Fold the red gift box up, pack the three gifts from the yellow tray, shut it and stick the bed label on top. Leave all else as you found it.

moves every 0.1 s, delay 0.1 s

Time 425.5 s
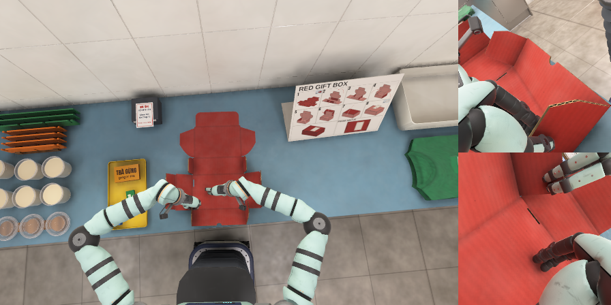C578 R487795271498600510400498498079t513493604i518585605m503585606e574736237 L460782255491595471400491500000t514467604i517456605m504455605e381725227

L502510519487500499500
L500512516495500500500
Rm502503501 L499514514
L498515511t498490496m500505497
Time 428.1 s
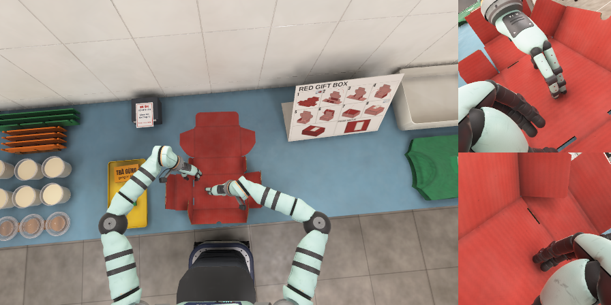C578 R487795271498600509400498498078t513494604i518585605m503585605e574736237 L458785286495596472400494499024t513479604i517442605m503443605e401730238

L497492532510500499500
Rt501500500 L497495520507500500500
Rt500501500
L499499500501500500500
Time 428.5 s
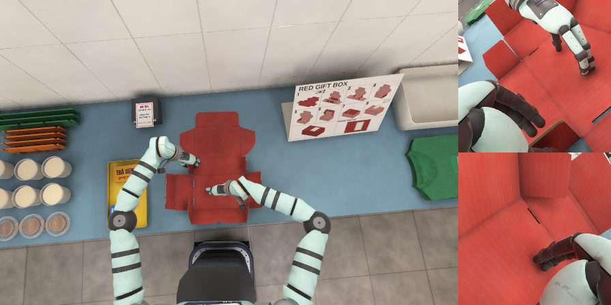C578 R487795271498600509400498498079t513494604i517585605m504585605e574735237 L457783298495598482400495499024t513479604i517442605m503443605e409729241

Rt500501500i501500500
L500499499
Lt500497500i500502500m500503500
Lt500495500i500504500m500505500
Lt500495500i500504500m500505500
Lt500496500i500504500m500506500
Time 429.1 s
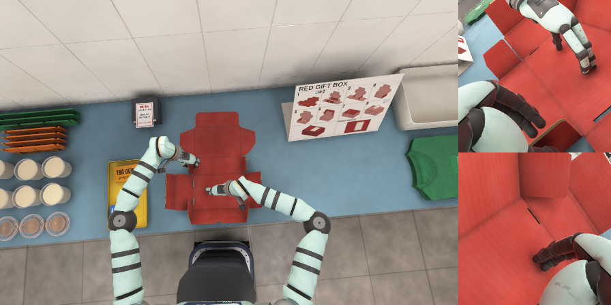C578 R487795271498600509400498498079t513493604i518585605m503585605e574736237 L457783298495598483400495499019t513476604i517444605m503445606e409729241

Lt500496500i500504500m500506500
Lt500496500i500504500m500506500
Lt500496500i500505500m500506500
Rt500502500 Lt500496500i500505500m500506500
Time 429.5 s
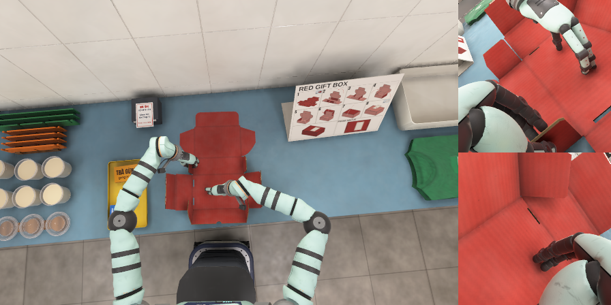C578 R487795271498600509400498498079t513493604i518585605m503585605e574736237 L457783298495598483400495499009t513472605i517449605m503452606e409729241

Lt500495500i500505500
Lt499500500i500505500m500501499
Rt500503501m501503501 Li500505500
Rt500504501 Lt500495498i500502499m500504498
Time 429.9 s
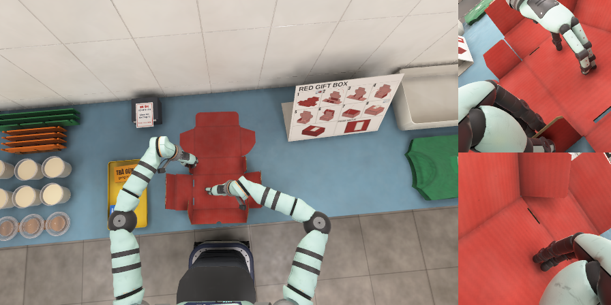C578 R487795271498600509400498498079t513493604i518585605m503586605e574736237 L457783298495598483400495499002t513469605i517454606m503456606e409729241

Lt501490497i500503498
Lt501486495i500504497m500505498
Rt500504500 L500499498501500500500t501488496
Rm501503500 L501497494508500502500m501505498
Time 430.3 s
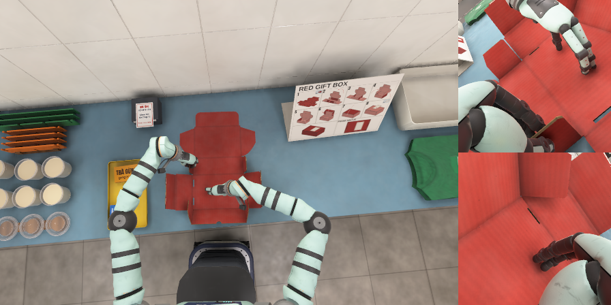C578 R487795271498600509400498498079t513494604i518585605m503586605e574736237 L457783298495598483400495499000t513468604i518456605m503456606e409729241

L502494490515500503500i499505498m501506498
Rm501502500 L503493485519500503500
L503494483522500502500
L503496482524500500500
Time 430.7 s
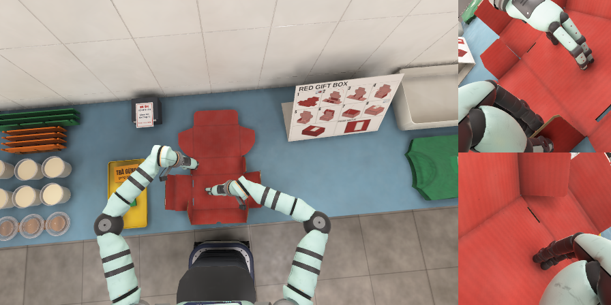C578 R487795271499600509400499498079t513495604i518586605m504587605e574735237 L458782295490600503400491497000t512468604i517456605m503456606e397726237

Rt501503501m499499501 L504498481524500500500
Ri499499500 L506499479517500500500
Rm498498501 L506500479508501499500
Rm497497501 L504504480
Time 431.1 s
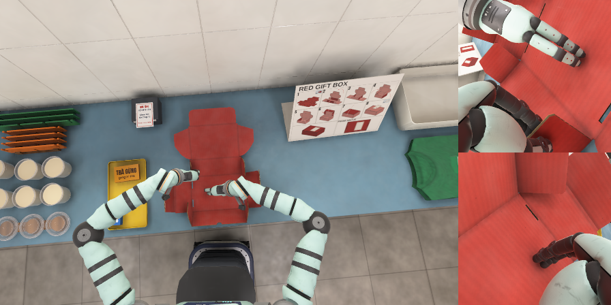C578 R487795271499600509400499497079t513495604i518585605m506588605e574735238 L459781288490593535401491494000t511468604i517456605m503457606e384723230

L503507480500500500500t504489497
Rm497496501 L501510480
Rm496496501 L500513482
Ri500500501m497495502 L498515485
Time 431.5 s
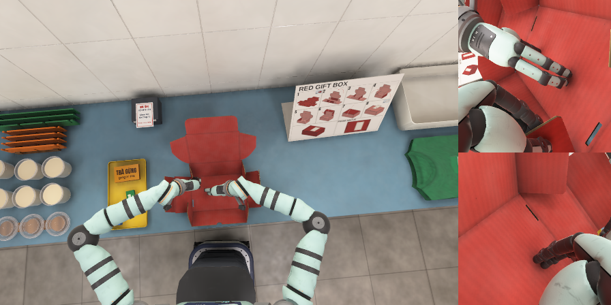C578 R487795271499600509400499497078t513495604i517585605m505588605e573735238 L460783280490592538401492494000t511468604i517455605m503458606e381723227

Rm497495502 L497517489497500500500
L496516494491500500500
R502502500t501506502i500497501m499495501 L495514498486500500500
R505482497500501499500t501510501i500492500m500491500 L496509501489500500500
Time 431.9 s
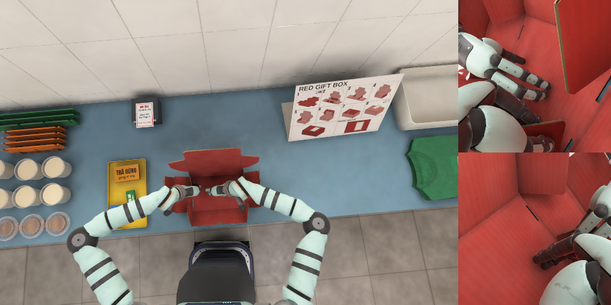C578 R487795271499600509400499497078t512496604i517585606m503588605e574736238 L459789275491594533400492495000t513467605i517455605m503458606e380726226

R510460493501501499500t500512500i500490500m501489500
R517451488502500498500t500507499i500492499m501489499e519466492
R523454483502500497500t500506499i500492499m500488500e522467488
R529459480502501497500t500509500i500490500m500488500e527471482
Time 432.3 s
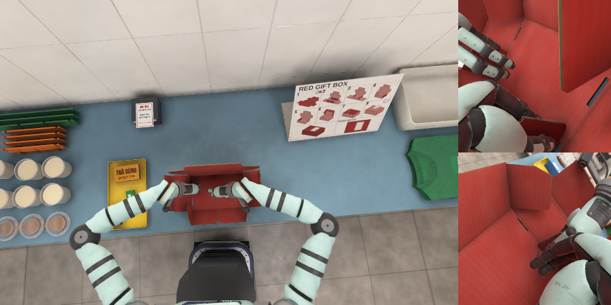C578 R491781268500599511400501497056t513507605i517575606m503577605e579726235 L459791275491597524400492496000t514467605i517456605m503458605e380727227

R535466479502501497500t500512500i500489500m500488500
R540482479502500496500t500511500i501488500m500489500 Lt500489496m500504498
R541498481502500496500t500501500i500498500m500498500
R532513486502500497500t500506499i500495499m500497499
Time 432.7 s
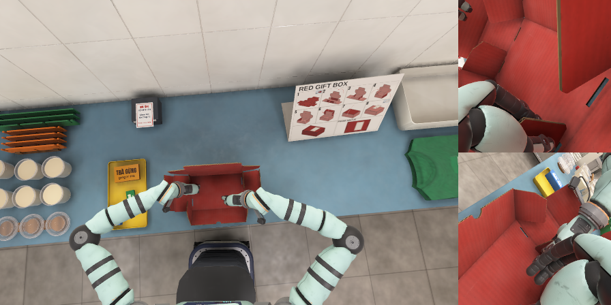C578 R506768260505599516400505499032t513518605i517563606m503562605e593715225 L458791275491597524400492496000t514467605i517456605m503458606e380727227

R521523491501500497500t500502500i500497500m500497500
R510529496t500503499i500496499m500497499 L499502499
R503529498t500501500i500499500m500499500
R500518499t500502500i500499500
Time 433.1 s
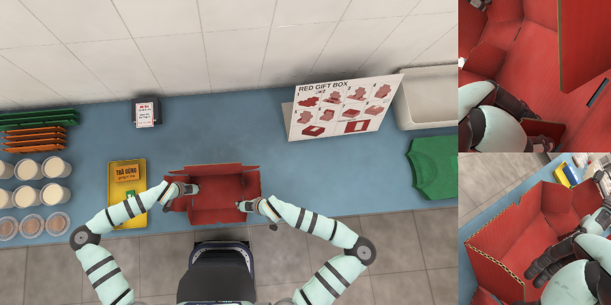C578 R516777256508598518400509499025t513521604i518558605m503558605e600718219 L459791275491597525400492496000t514467605i517456605m503458605e380727227

Rt500506499i500497500m500499500
Rt500501500i500499500m500500501
Rt500498500m500499500
hold
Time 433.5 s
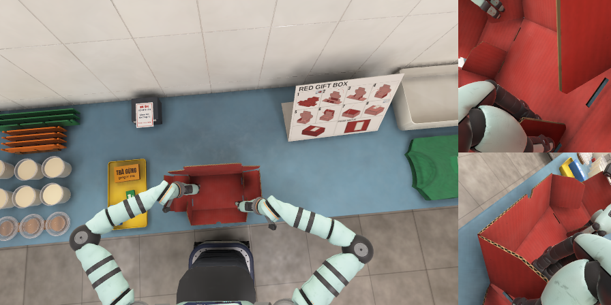C578 R517782256508598518400509499020t513525604i518556605m503558605e600720219 L459791275491597524400492496000t514467605i517456605m503458605e380727227

Ri500501500
hold
R499498499 Lt499489496i500505498
hold
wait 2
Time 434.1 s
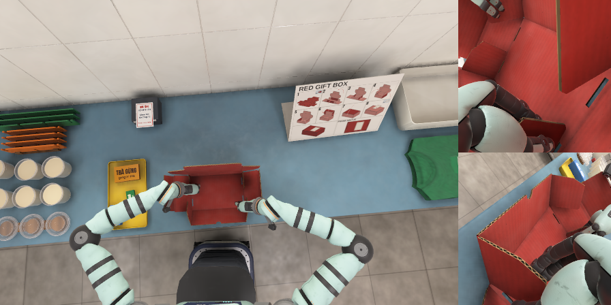C578 R516782256509598518400509499024t513521604i518557605m503558605e600720219 L459791275491597524400492496000t513467605i517456605m503458605e380727227

Rt500504500i500496500m500496500 L500501499
hold
Rt500504500i500496500m500496500
Rt500504500i500496500m500496500
Ri500496500m500496500
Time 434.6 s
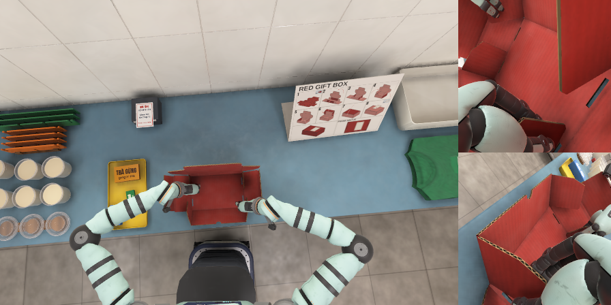C578 R516782256509598518400509499016t513525604i518553605m503553605e600720219 L459791275491597524400492496000t513467605i517456605m503458605e381727227

Rt500503500i500496500m500496500
Rt500503500i500496500m500495500
Rt500504500i500496500m500496500
Ri500495500m500495500
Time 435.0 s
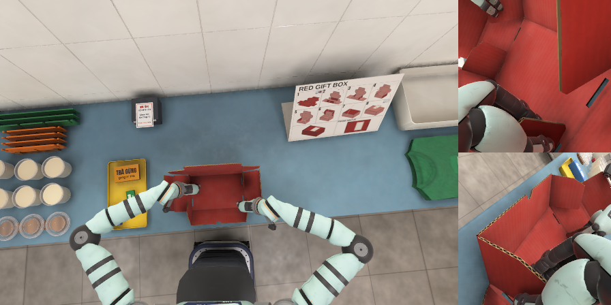C578 R516782256509598518400509499007t513529604i518549605m503548605e600720219 L459791275491597524400492496000t513467605i517456605m503458605e381727227

Rt500504500i500495500m500495500
Rt500504500i500495500m500495500
Rt500501500i500499500m500500499
Rt500505498i500497498m500500499
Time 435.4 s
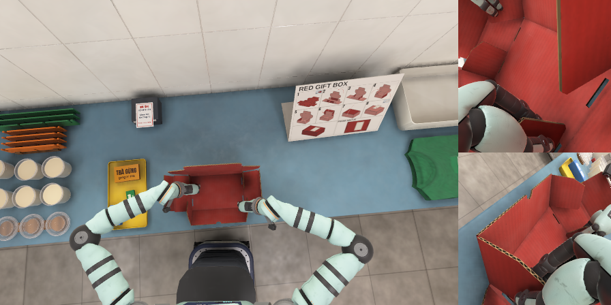C578 R516782256509598518400509499001t513531605i518545606m503544606e600720219 L459791275491597524400492496000t513467605i517456605m503458605e381727227

Rt501510496i499495497m500499498
R498501504498499500500t501511496i499494497m500498499
R496504513494497500500i499493498m500497499
R494506519491497500500i500493498
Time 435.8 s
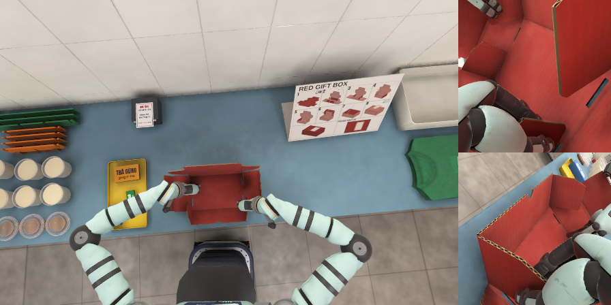C578 R516783258508599515400509497000t513533604i517544605m503544604e599721220 L459791275491597525400492496000t513467605i517456605m503458605e381727227

R494509518490499499500
R496511515491500499500m501496498 L498502499503498500500
R498512512492500500500 L496503498508496501500t498488495i500504498m501503498
R499512509493500500500 L496503497512497501500
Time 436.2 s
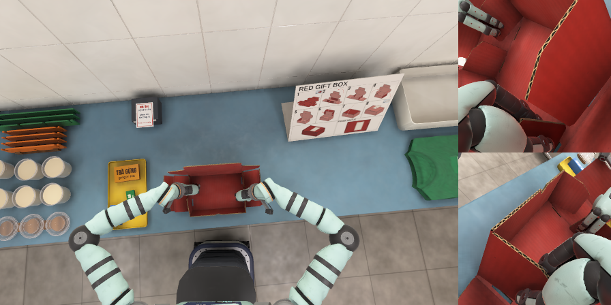C578 R514787265509600500401509494000t513532604i518543605m504544605e592725227 L458791275490595528401492493000t513467605i517456605m503458605e380727227

R500511507494500499500 L498503497514499501500
R500508504496500499500 L499503498516500501500
L499503498517500501500t500490496m501506497e492522492
R501502499 L499503498517499501500
